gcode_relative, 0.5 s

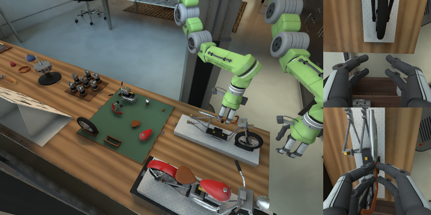R 534 -37 108, 15 -6 -99, -89 43 -16, 1, tips 18 -12 146, 18 5 146, -18 6 146, -18 -11 146. L 680 155 131, 0 0 -100, -91 42 0, 39, tips 19 27 147, 18 -28 146, -18 -27 147, -18 27 146. Base. Camera 989 -327 689, -66 1 -75, -1 100 2

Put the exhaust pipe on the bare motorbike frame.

T1 G91 G1 X3.5 Y-0.4 Z-33.8 A-0.2 B-0.3 C-0.2 S0.0
T2 G91 G1 X-0.2 Y-0.3 Z0.2
